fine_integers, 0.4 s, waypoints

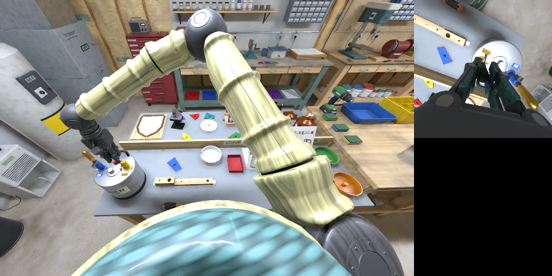R 612 254 334, 0 0 -100, 17 99 0, 19. Base. Head -20 48. Camera 124 -27 861, 63 -23 -74, -34 -94 0
61207,25448,33387,2668,31257,38,1920,0,0,0,-3483,8385

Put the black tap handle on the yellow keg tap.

63177,25086,32715,2683,31259,39,1550,-2,0,-4,-3458,8375
